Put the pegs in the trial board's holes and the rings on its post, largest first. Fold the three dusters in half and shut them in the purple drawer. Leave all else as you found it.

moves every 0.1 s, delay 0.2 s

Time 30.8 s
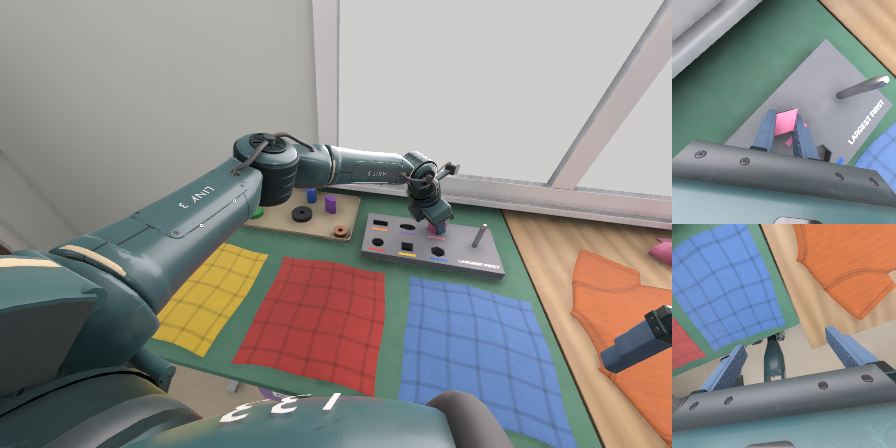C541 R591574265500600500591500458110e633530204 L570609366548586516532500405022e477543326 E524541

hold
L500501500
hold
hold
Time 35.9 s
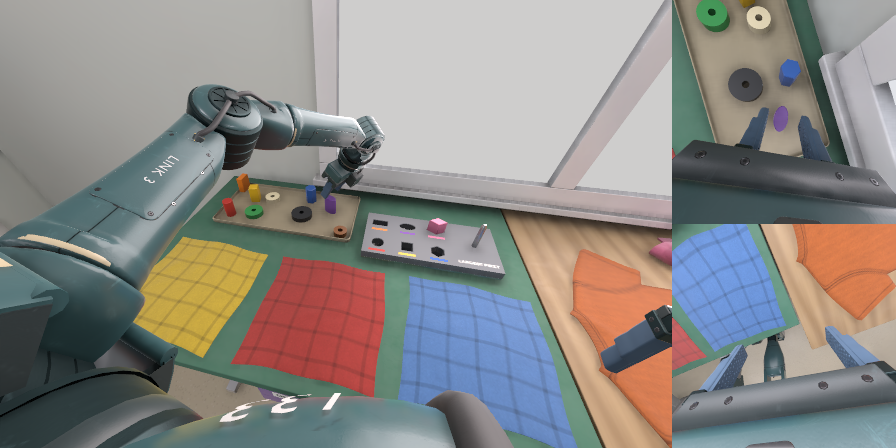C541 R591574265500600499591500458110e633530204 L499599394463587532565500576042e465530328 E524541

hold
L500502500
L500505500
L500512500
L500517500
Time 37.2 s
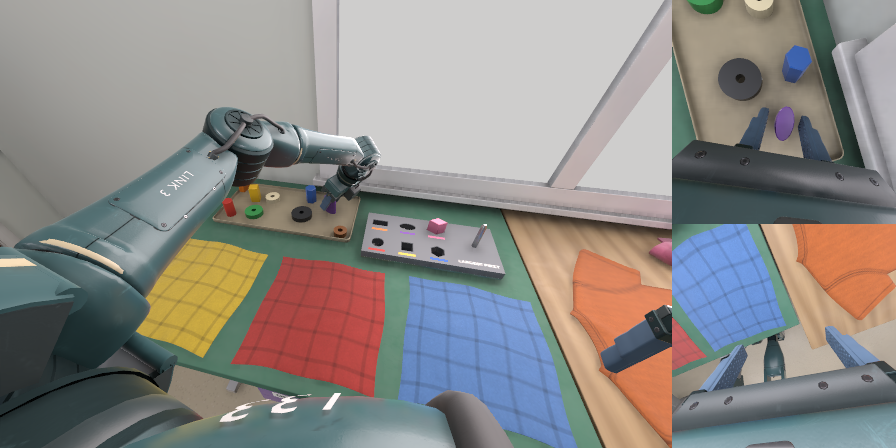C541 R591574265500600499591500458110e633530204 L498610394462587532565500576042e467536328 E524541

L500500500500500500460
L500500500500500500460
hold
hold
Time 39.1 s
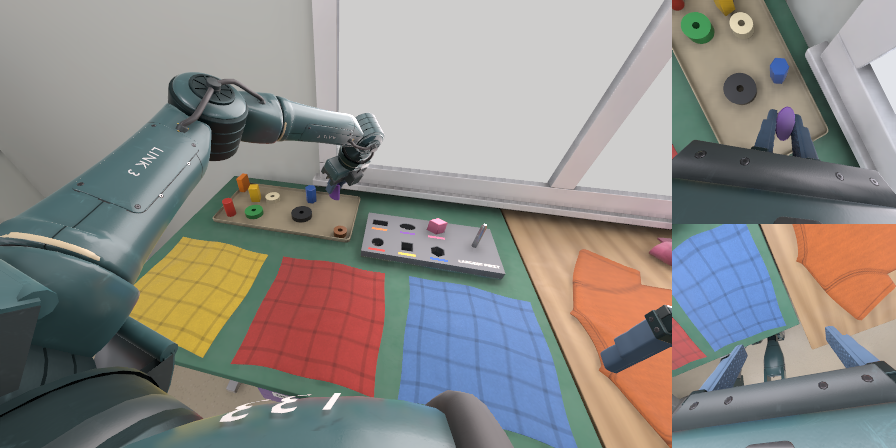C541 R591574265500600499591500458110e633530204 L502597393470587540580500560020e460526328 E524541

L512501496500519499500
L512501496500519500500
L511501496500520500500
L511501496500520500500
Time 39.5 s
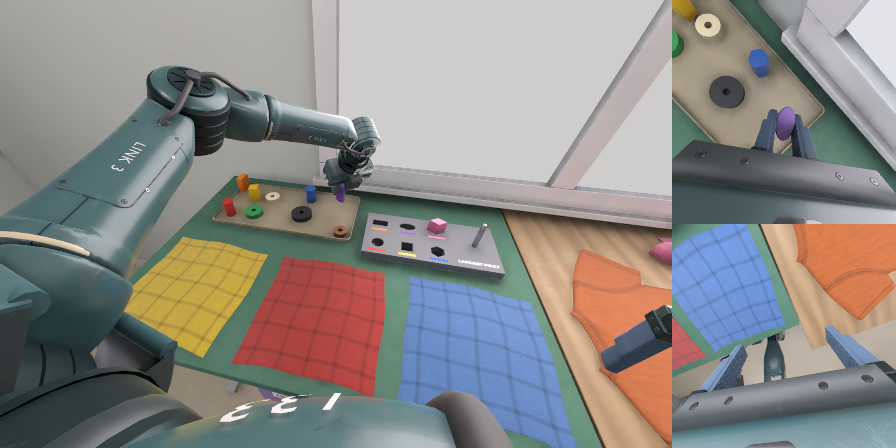C541 R591574265500600499591500458110e633530204 L506597391483587546593500536020e455524328 E524541

L511501496500519500500
L512501495500519500500
L511501495500519500500
L511500495500519500500
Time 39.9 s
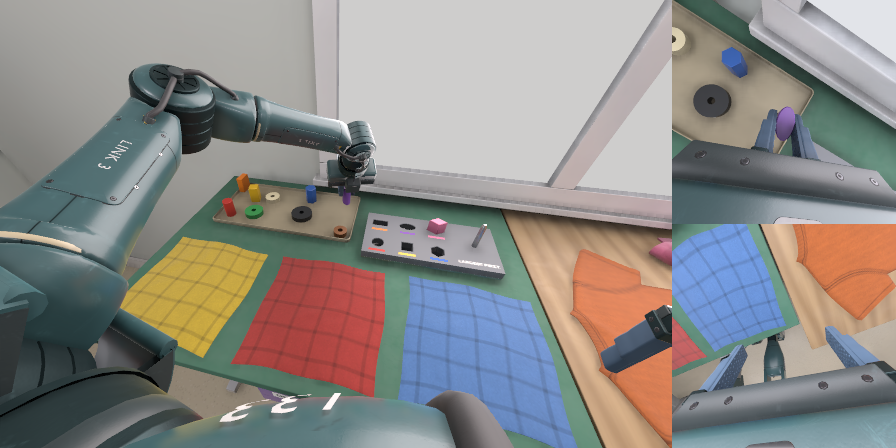C541 R591574265500600499591500458110e633530204 L511597390496587549600500508020e451524328 E524541

L511500495500519499500
L511501494500519499500
L511502495500519500500
L511501494500519500500
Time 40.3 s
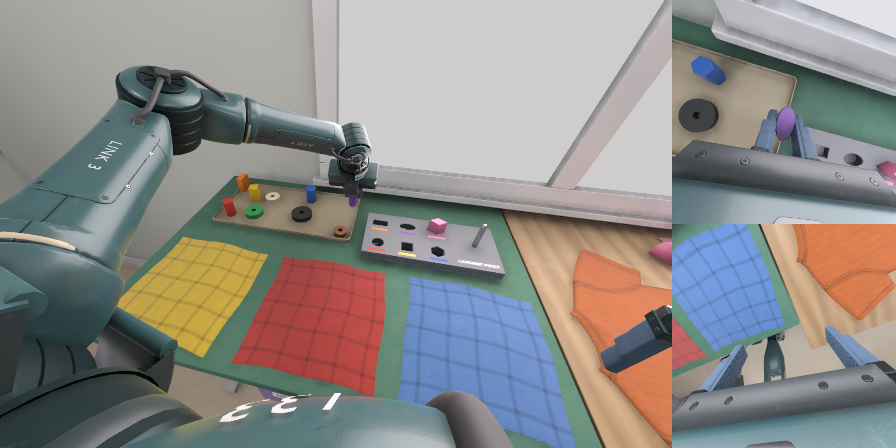C541 R591574265500600499591500458110e633530204 L516598387510587548598500481020e447525328 E524541

L511501494500519500500
L511501494500520500500
L511501494500520500500
L511501494500519500500
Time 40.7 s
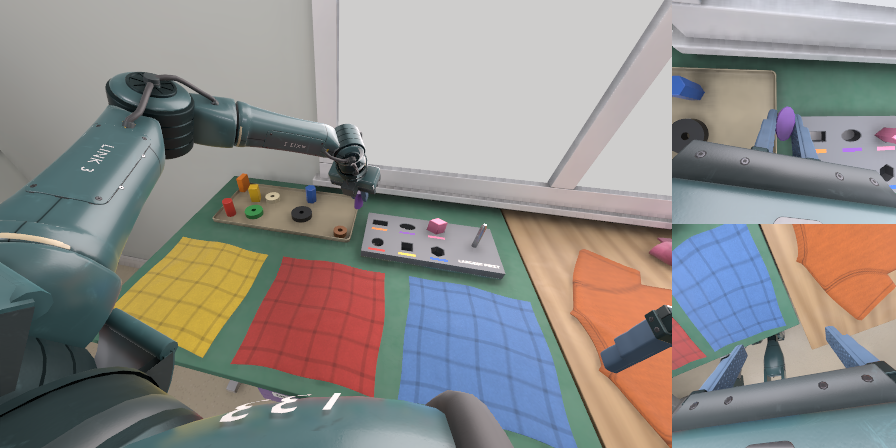C541 R591574265500600499591500458110e633530204 L520598385523587544589500455020e444526328 E524541

L511501494500519500500
L511501493500519500500
L511500493500520500500
L510501493500520500500
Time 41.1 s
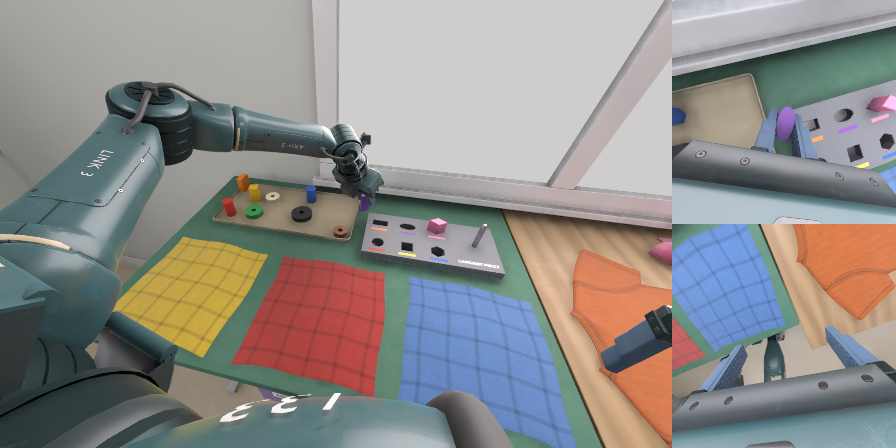C541 R591574265500600499591500458110e633530204 L525599382534587536573500432020e442529329 E524541

L510501493500519500500
L510501493500519500500
L510501493500520500500
L510501493500520500500
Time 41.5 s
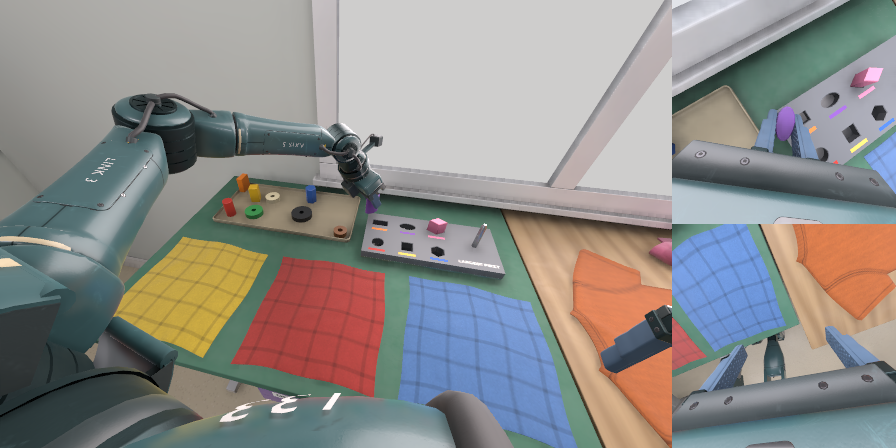C541 R591574265500600499591500458110e633530204 L529599380542587525551500414020e442533329 E524541

L510501493500520500500
L509501492500520500500
L509501493500519500500
L509501493500519500500
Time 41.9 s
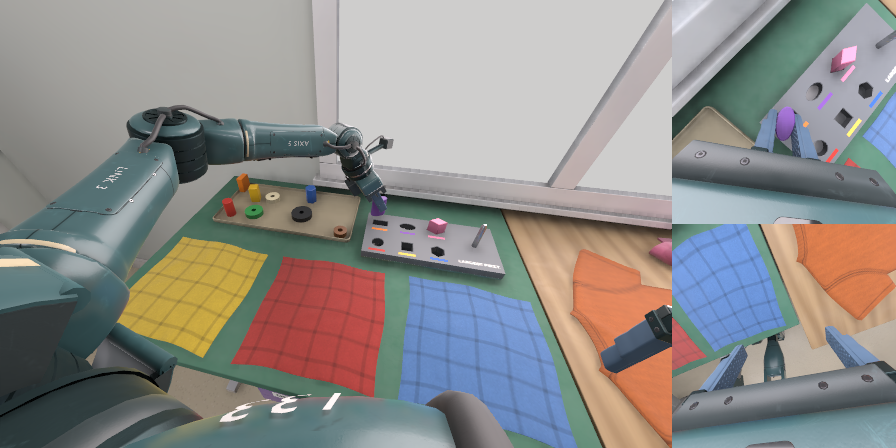C541 R591574265500600499591500458110e633530204 L533599377548587512526500403020e445537329 E524541

L509500493500519500500
L508500493500518500500
L507501494500516501500
L506501495500513501500
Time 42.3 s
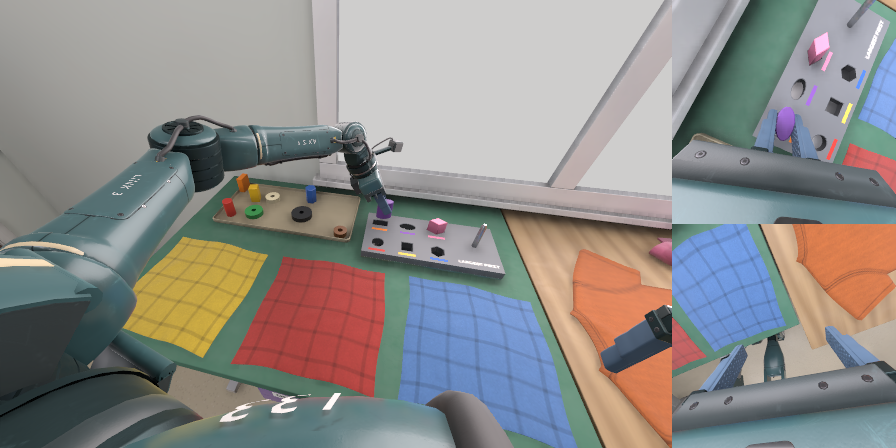C541 R591574265500600499591500458110e633530204 L537600374549587499498500400020e449541330 E524541

L504500497500509500500
L502500498500505500500
hold
hold
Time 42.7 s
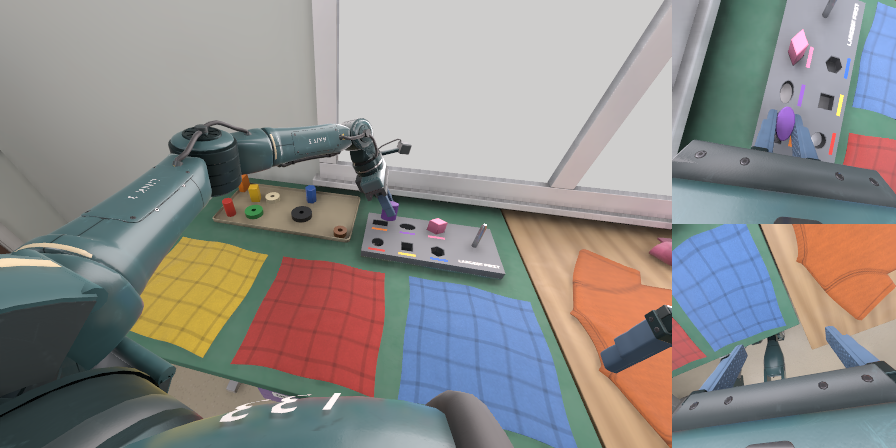C541 R591574265500600499591500458110e633530204 L539600372548587489479500402020e455543330 E524541

hold
L501500500
L503500500
L508501499
L513503497
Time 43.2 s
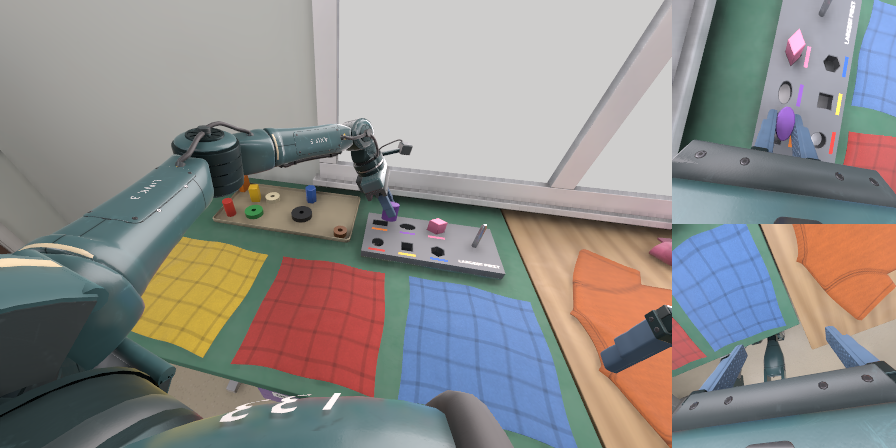C541 R591574265500600499591500458110e633530204 L540600371547587489478499403020e456543330 E524541

L519505496500501500500
L522505495
L520505495
L516503496
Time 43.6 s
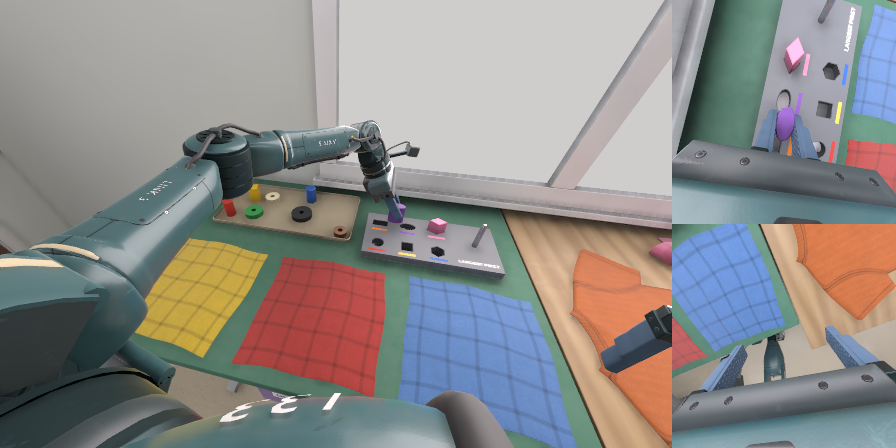C541 R591574265500600499591500458110e633530204 L545601370547587488477499403020e461544329 E524541

L510502498
L506501499
hold
hold
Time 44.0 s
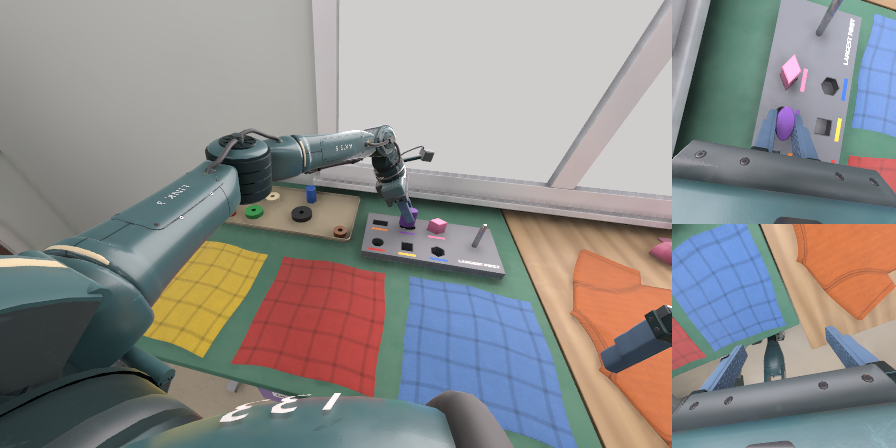C541 R591574265500600499591500458110e633530204 L551603368547587488477499403020e467545328 E524541

hold
hold
L500502500
L500503500
L500505500
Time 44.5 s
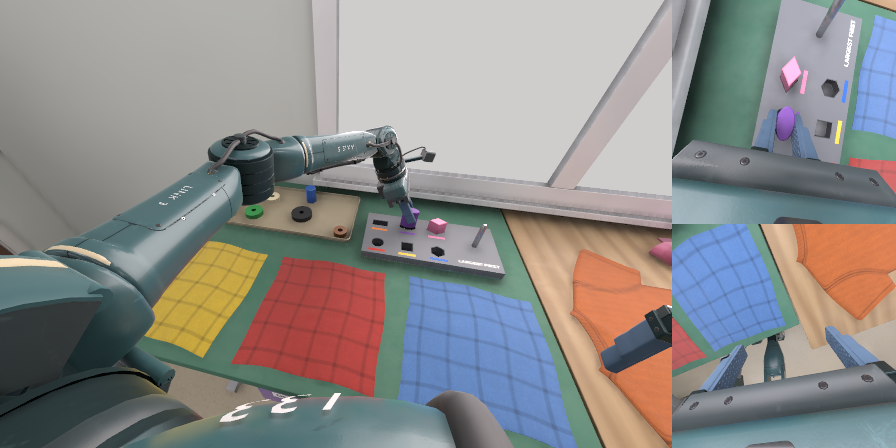C541 R591574265500600499591500458110e633530204 L552603368547587488477499403020e468545328 E524541

L500505500
L500506500
L500506500
L500506500
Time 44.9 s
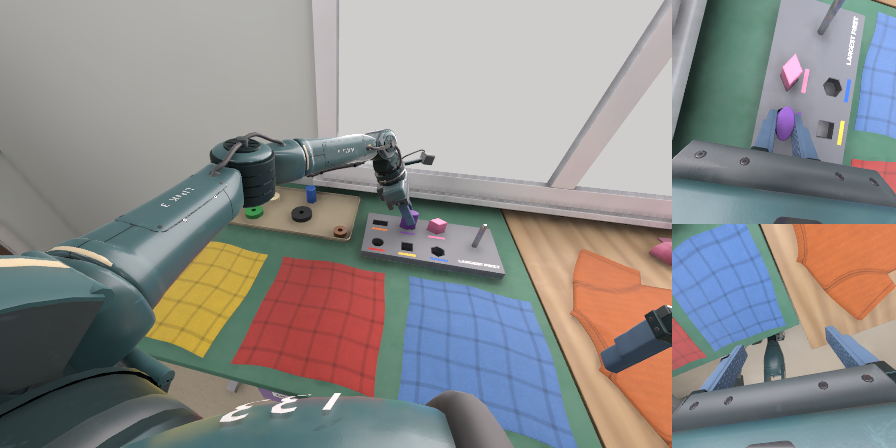C541 R591574265500600499591500458110e633530204 L552605368547587488477499403020e468546328 E524541

L499506500500501500500
L499505500
L500505500500500500500
L500505500
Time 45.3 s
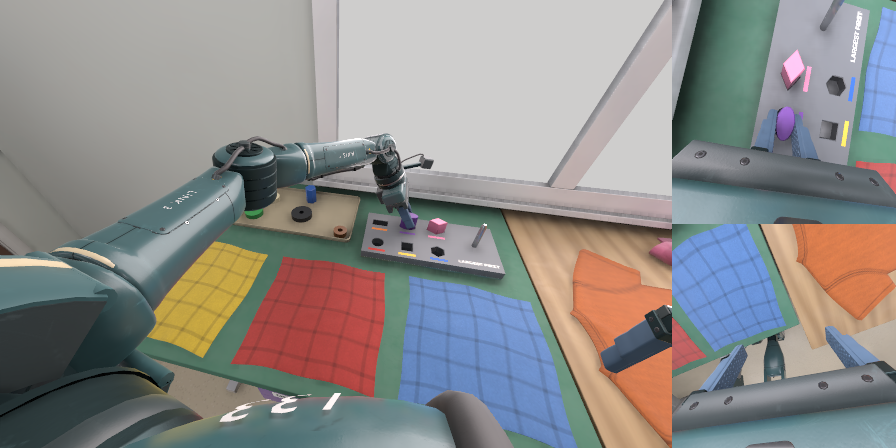C541 R591574265500600499591500458110e633530204 L552607368548587488476500403020e469547327 E524541

L500505500
L500505500
L499506500
L499507500
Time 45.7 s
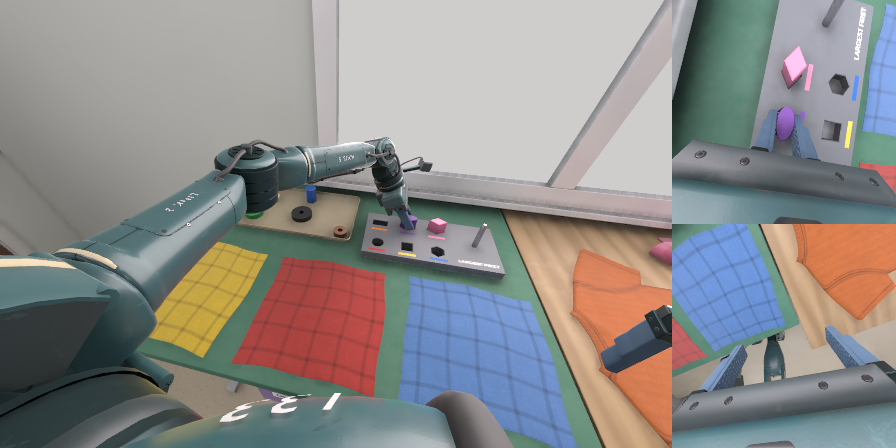C541 R591574265500600499591500458110e633530204 L552609369548587488476500403020e469548327 E524541

L500501500500500500500
L500501500500500501500
hold
hold
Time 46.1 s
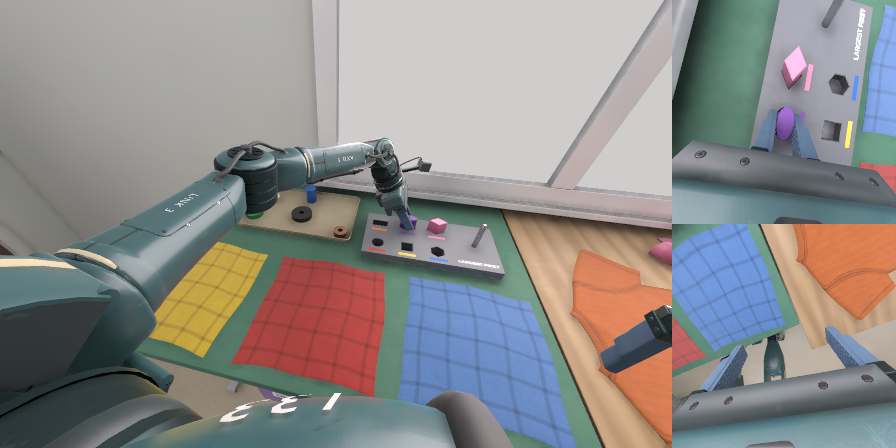C541 R591574265500600499591500458110e633530204 L552609369548587488476500403020e469549327 E524541

hold
hold
L500501500500500501517
hold
hold
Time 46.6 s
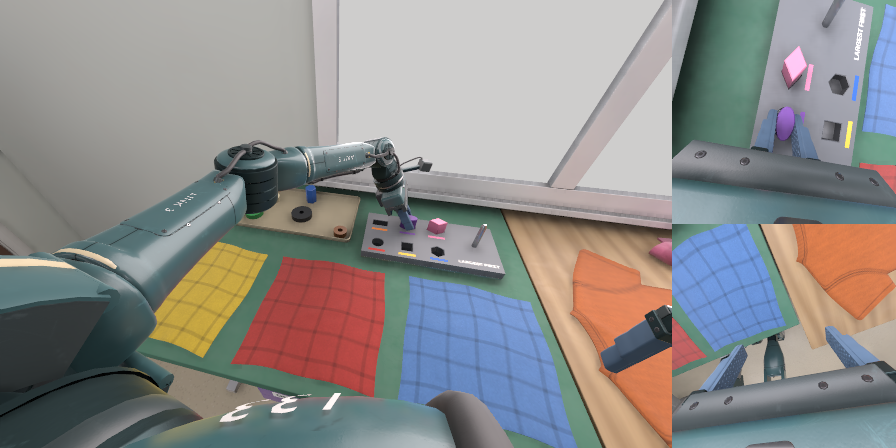C541 R591574265500600499591500458110e633530204 L552609369548587488476500403021e469548327 E524541

hold
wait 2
L500498500
L500495500
L499488500
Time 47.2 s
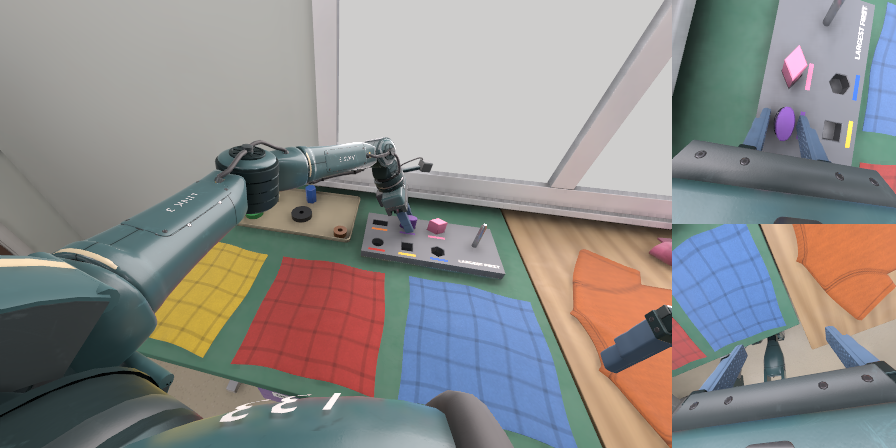C541 R591574265500600499591500458110e633530204 L552609369547587488476500403037e469548327 E524541

L497481501500499500500
L492476504500496500500
L486477508500493500503
L477484513500489500500
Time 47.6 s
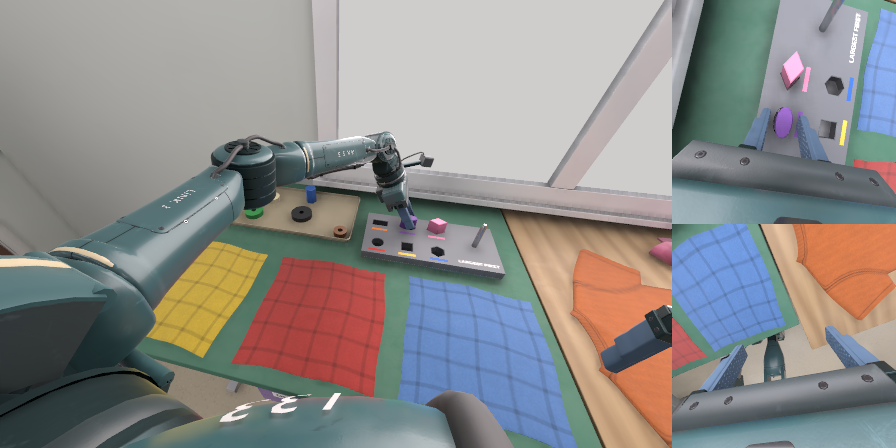C541 R591574265500600499591500458110e633530204 L552605369547587488477500403037e468546328 E524541

L469490518500486500500
L463496521500483499500
L461500522500482499500
L460502523500481500500
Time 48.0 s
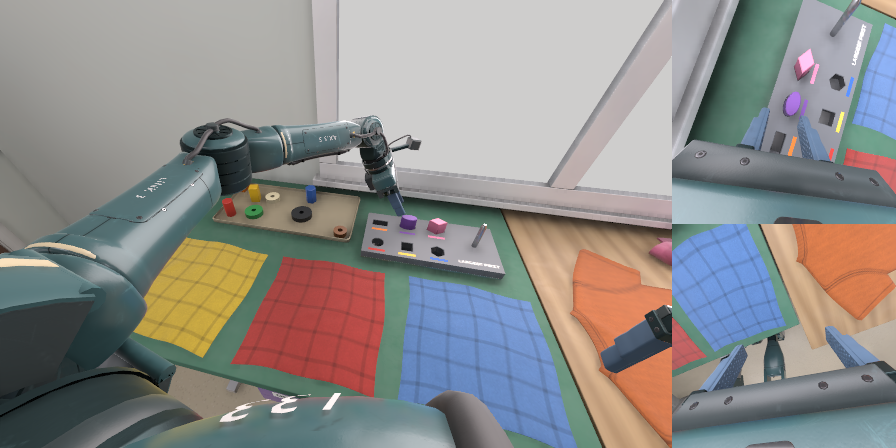C541 R591574265500600499591500458110e633530204 L543597374548587496491500400040e457541329 E524541

L459502524500481500503
L458502524500480500500
L458502524500480500505
L459501523500481500500e477494496
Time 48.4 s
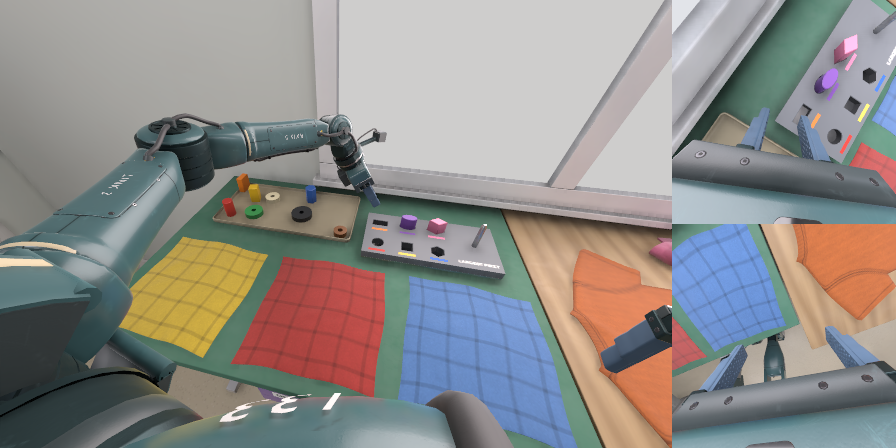C541 R591574265500600499591500458110e633530204 L526598383549587509518500402040e443540329 E524541

L458502523500481500500e478494495
L458503523500481500500e482497495
L458503523500481501503e485497496
L460500522500481500500
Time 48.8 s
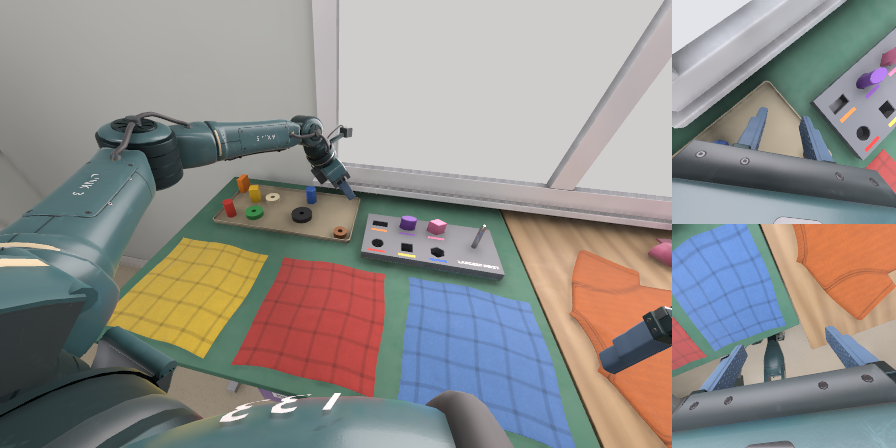C541 R591575265500600499591500458110e633530204 L509599393544587522545500411045e433539328 E524541

L462500521501482500500
L467502518500486500500
L476501513500489500500
L486501507500493500500
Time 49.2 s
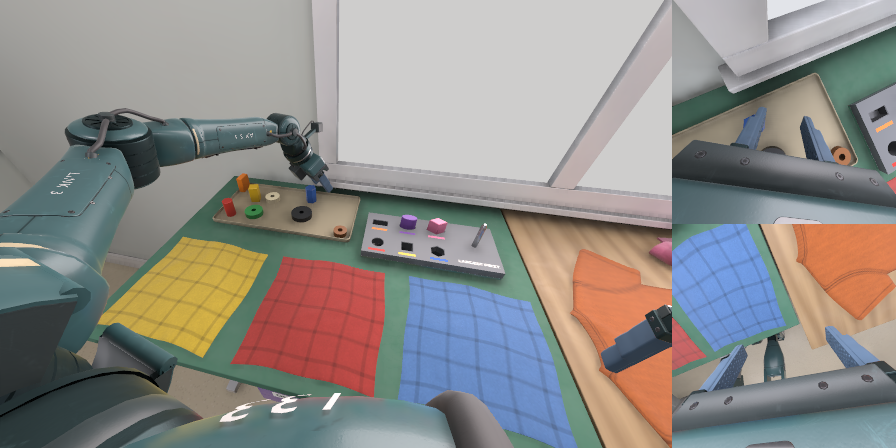C541 R591574265500600499591500458110e633530204 L492599403537587533567500426048e427537326 E524541

L493500504
L497500502500499501500
hold
hold
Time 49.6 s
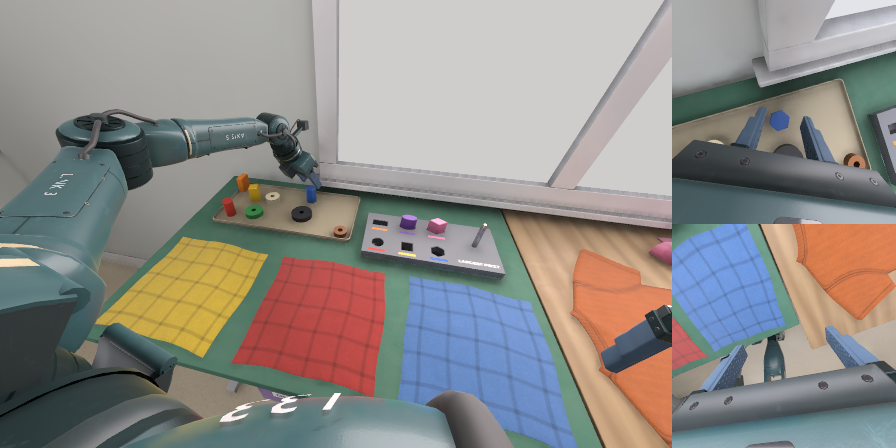C541 R591574265500600499591500458110e633530204 L485599407533587537575500434048e425537325 E524541

hold
L500503500
L500506500
L499512501
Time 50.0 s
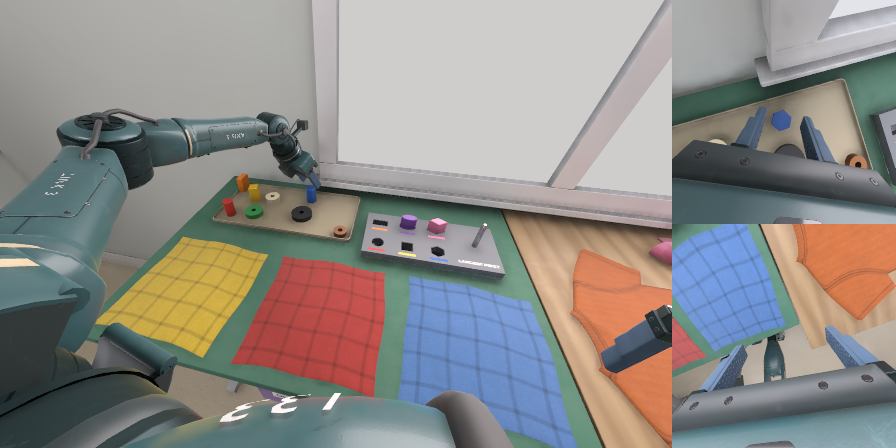C541 R591574265500600499591500458110e633530204 L485599407532587537575500434048e425537325 E524541

L499516501
L499519500
L500518500
L500514500
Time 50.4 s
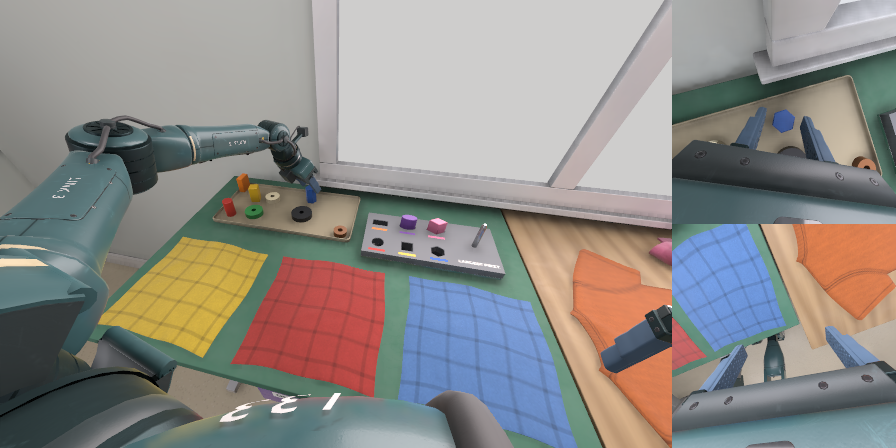C541 R591574265500600499591500458110e633530204 L485605407532587537575500434048e426539325 E524541

L500509500
L500504500
hold
hold
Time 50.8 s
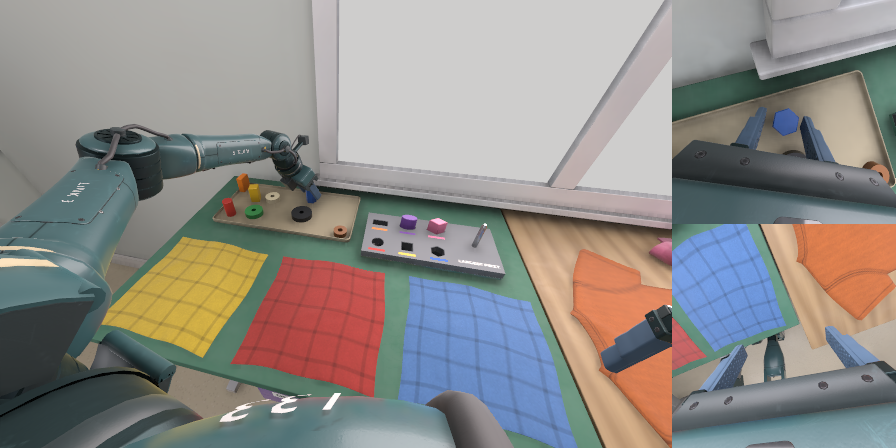C541 R591574265500600499591500458110e633530204 L485610407532587537575500434048e427542326 E524541

L500500500500500500460
L500500500500500500460
L500500500500500500460
L500500500500500500463
hold
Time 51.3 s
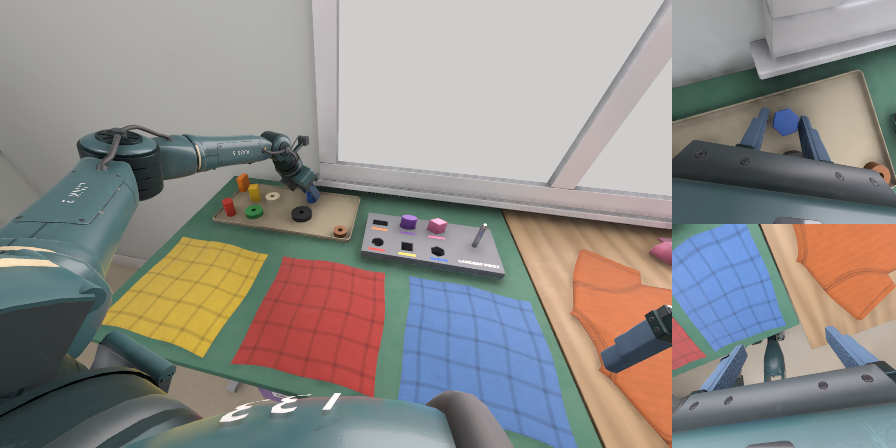C541 R591574265500600499591500458110e633530204 L485610407532587537575500434037e427542326 E524541

hold
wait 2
L500496500
L500491500
L501482499
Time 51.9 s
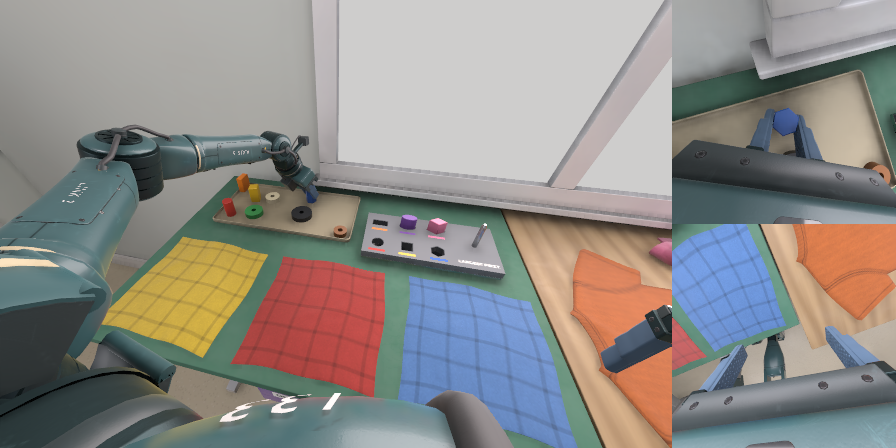C541 R591574265500600499591500458110e633530204 L485610407532587537575500434027e427542326 E524541

L504476497500501500500
L509474492500502500500
L515478487500504500500
L523485480500506500500
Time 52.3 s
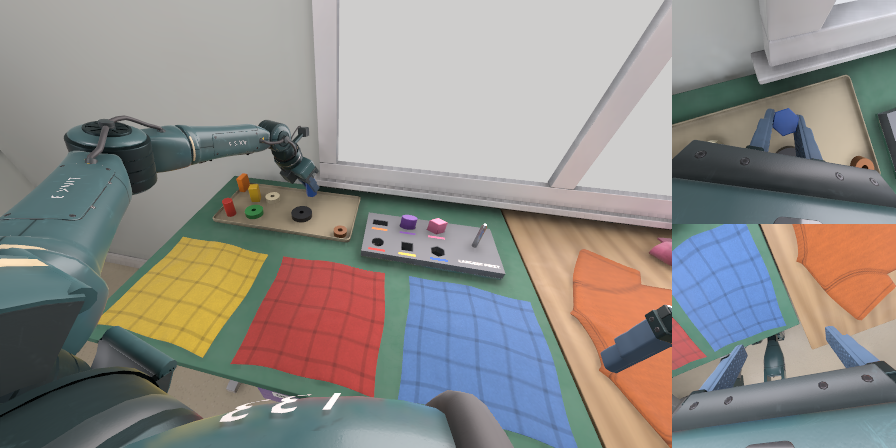C541 R591574265500600499591500458110e633530204 L486602406533587537575500433027e426539325 E524541

L529492474500507500500
L534498469500508500500e503492501
L536501468500508499500
L537501467500508499500
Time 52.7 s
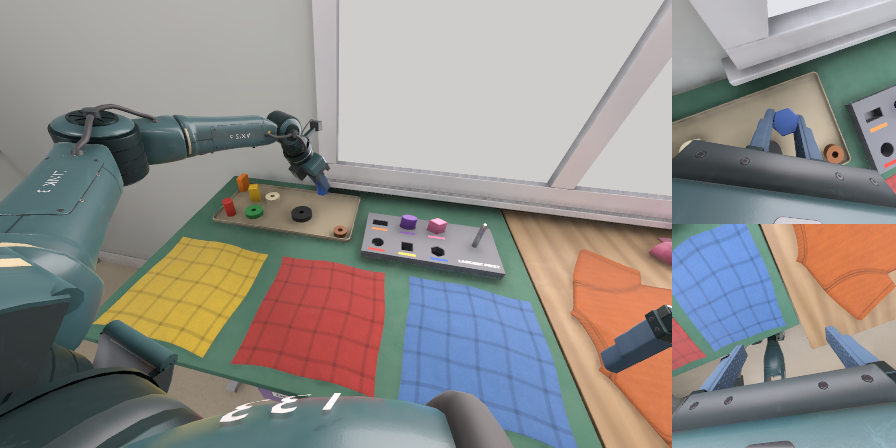C541 R591574265500600499591500458110e633530204 L496597397535587534569500427027e424535325 E524541

L536502467499508500500
L537502467500509500500
L537502467500509500500
L537502467500509500500
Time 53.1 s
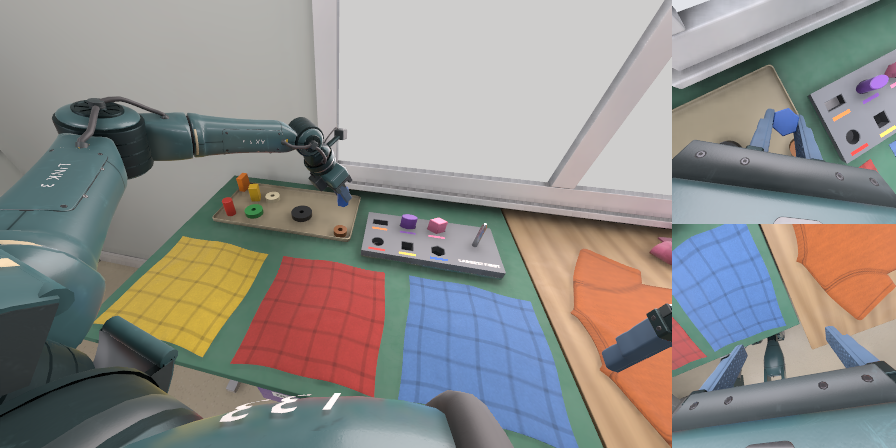C541 R591573265500600499591500458110e633530204 L511597383539587529560500420027e427533326 E524541

L536501468500508500500e519496505
L537501467500508500500e519495504
L536502467500508500500e521496504
L536502467499509500500e523499504
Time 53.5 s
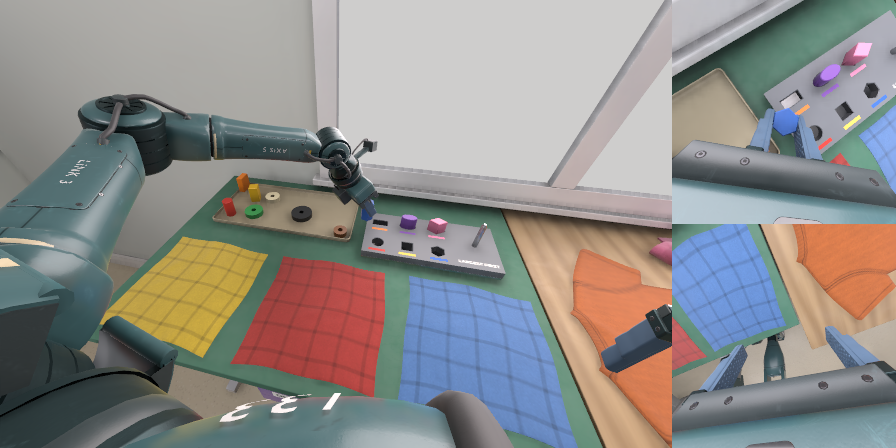C541 R591574265500600499591500458110e633530204 L526598370543587525549500413027e433532327 E524541

L536502468500509500500e523498503
L535502468500508500500
L534502469500508500500
L530501472500507499500
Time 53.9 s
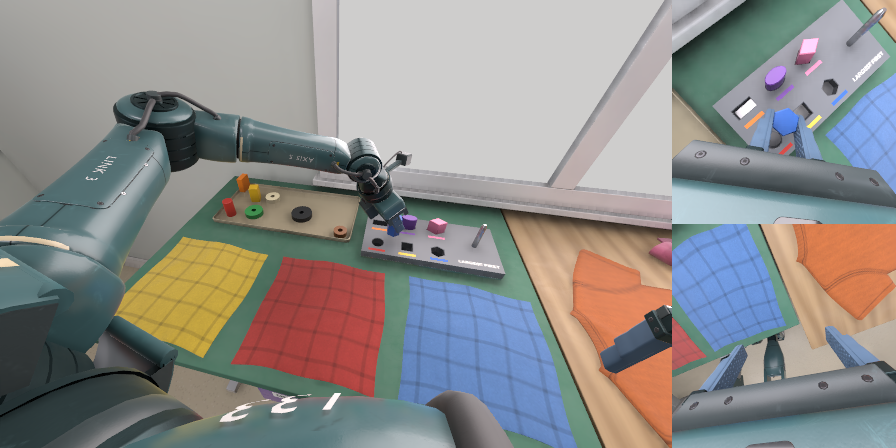C541 R591574265500600499591500458110e633530204 L541599356545587519538501407027e443531329 E524541

L525501477500506499500
L518500484500504500500
L511500491
L504500497500501500500
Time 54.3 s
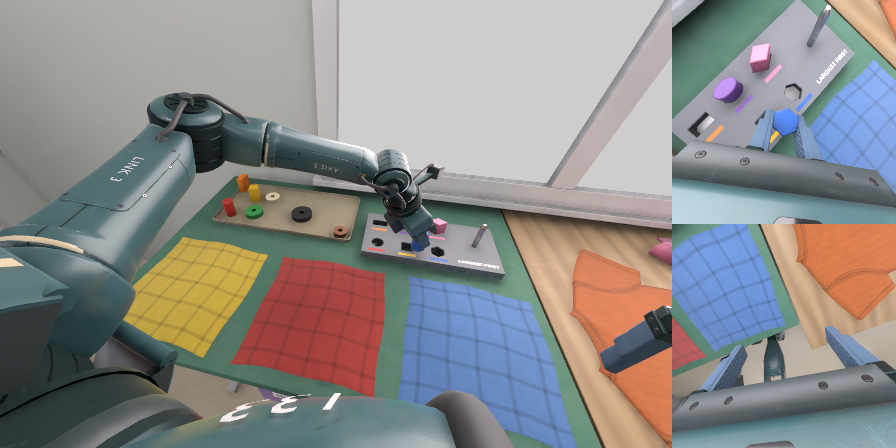C541 R591574265500600499591500458110e633530204 L552600345547587515529500404027e453532329 E524541

hold
hold
L500500500
hold
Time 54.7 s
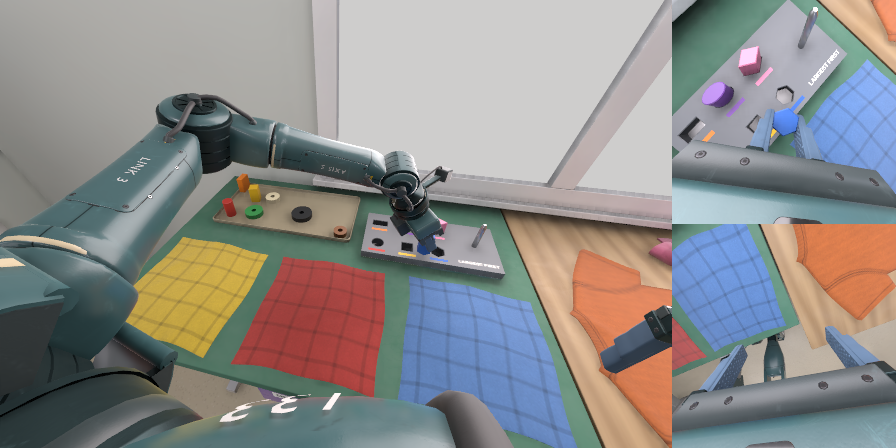C541 R591574265500600499591500458110e633530204 L554600343547587514528500404027e455532329 E524541

L503501501
L506502502
L511503503
L515504505
L518505506
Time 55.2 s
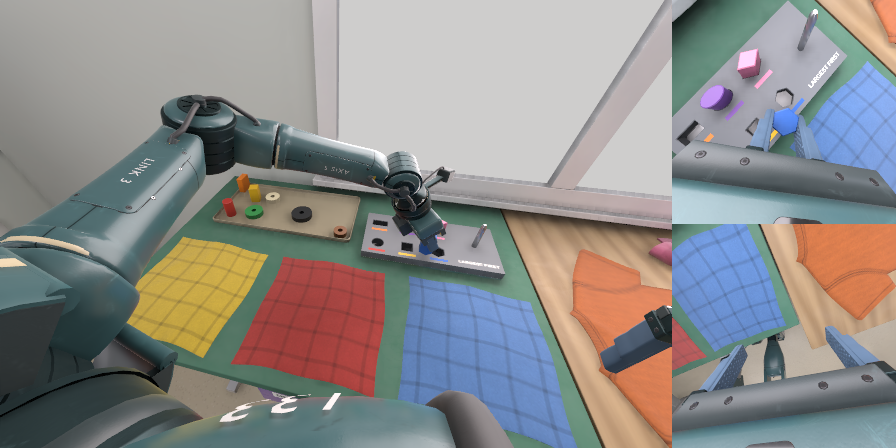C541 R591574265500600499591500458110e633530204 L556600344547587514528500404027e456533329 E524541

L518505507500501500500
L514504505
L509502503
L504501501
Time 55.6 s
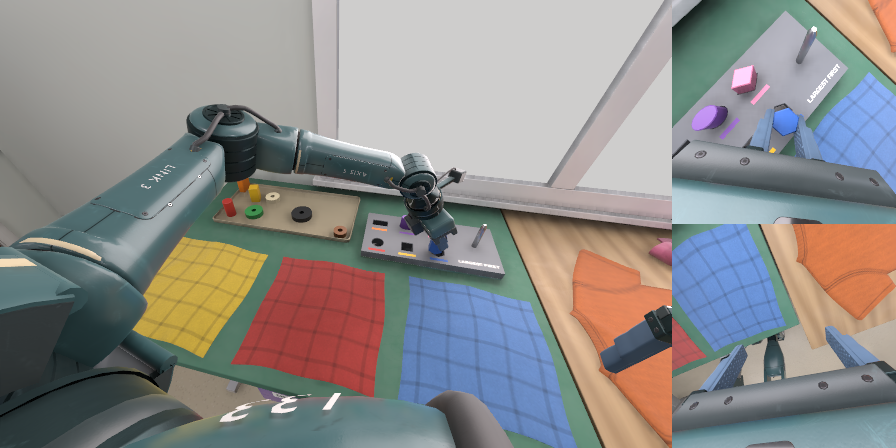C541 R591574265500600499591500458110e633530204 L563602346547587513527500404027e463535329 E524541

hold
hold
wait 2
L500501500
L500503500
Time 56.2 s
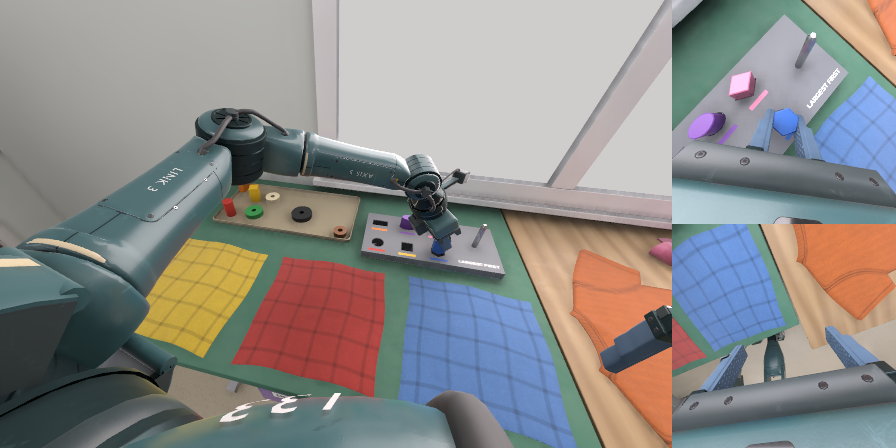C541 R591574265500600499591500458110e633530204 L565603347547587513527500404027e466536328 E524541

L500505500
L500506500
L500506500
L500505500
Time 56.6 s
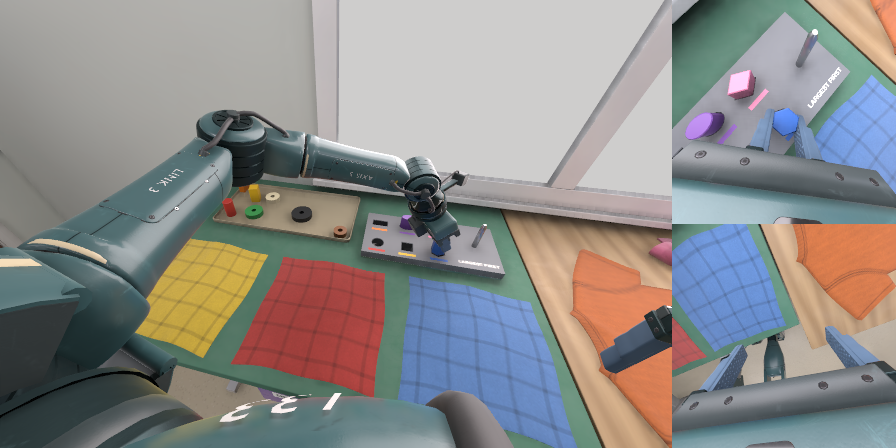C541 R591574265500600499591500458110e633530204 L565604347547587513527500404027e466537328 E524541

L499506500
L499508500
L499506500
L499505500
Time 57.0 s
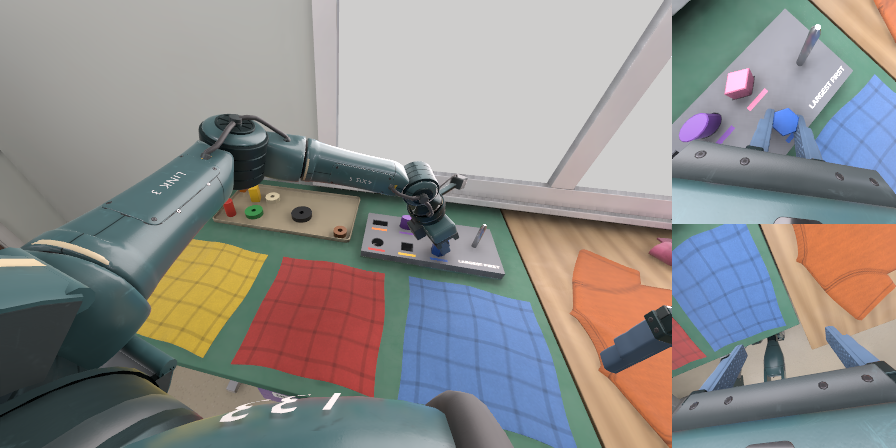C541 R591574265500600499591500458110e633530204 L565607347548587513527500404027e466538328 E524541

L499506500
L499506500
L499506500
L499505500
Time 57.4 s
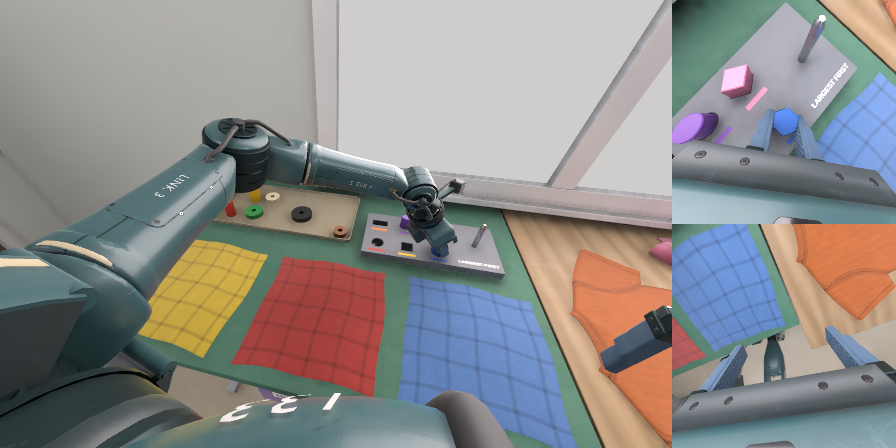C541 R591574265500600499591500458110e633530204 L565609347548587513527500404027e467539328 E524541

L499507500
L500500500500500500500
hold
hold
L499500500
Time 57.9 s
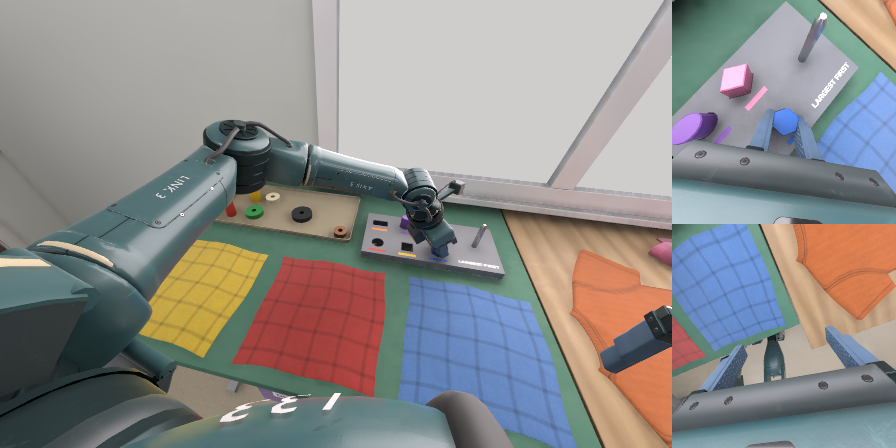C541 R591574265500600499591500458110e633530204 L565609347548587514527500404027e467540328 E524541

hold
hold
L499501500500500501514
hold
hold
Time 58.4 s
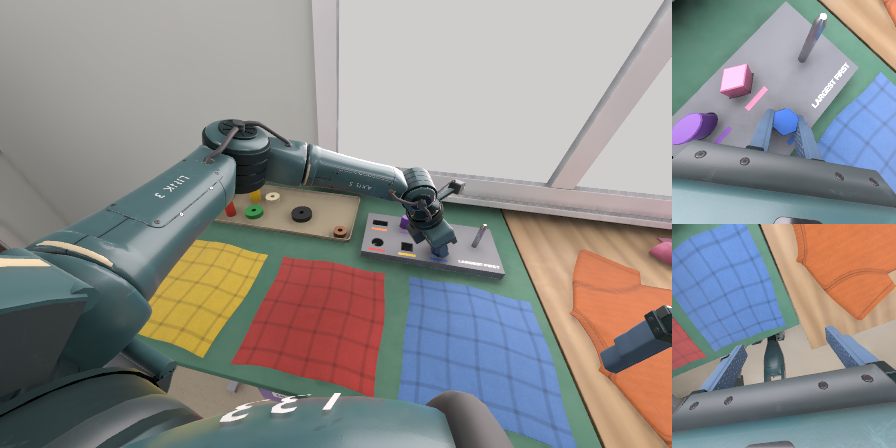C541 R591574265500600499591500458110e633530204 L565609347548587514527500404028e467540328 E524541

hold
hold
hold
L500496500
L500491500
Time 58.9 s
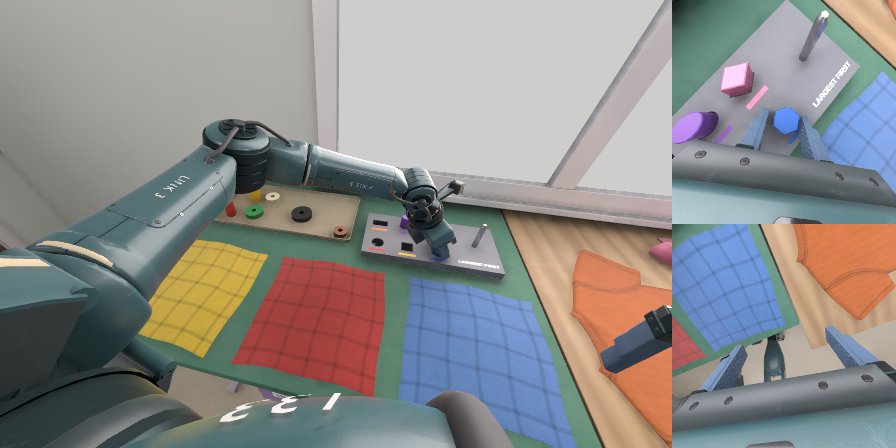C541 R591574265500600499591500458110e633530204 L565609347547587514527500404041e467540328 E524541

L498482501500499500500
L494477503500498500500
L487475507500496500500
L478481511500494500500
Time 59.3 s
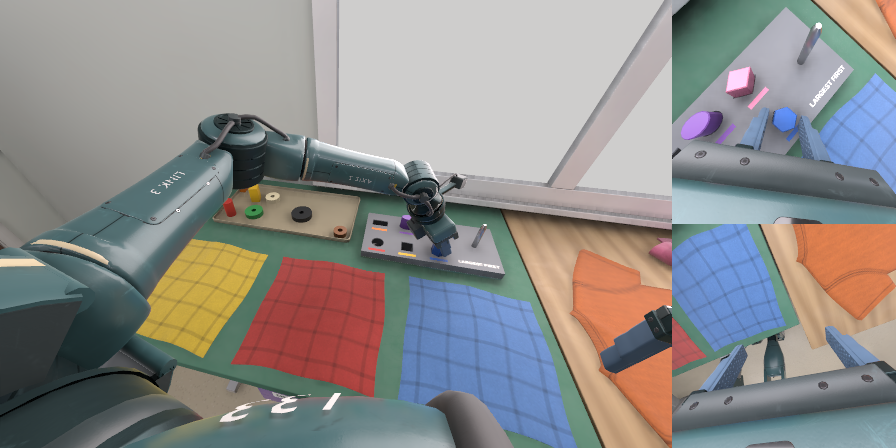C541 R591574265500600499591500458110e633530204 L564604347547587514528500404041e466538328 E524541

L470487516500491500500
L462494519500488500503
L458499521500487500500
L456501522500487500500e467495499
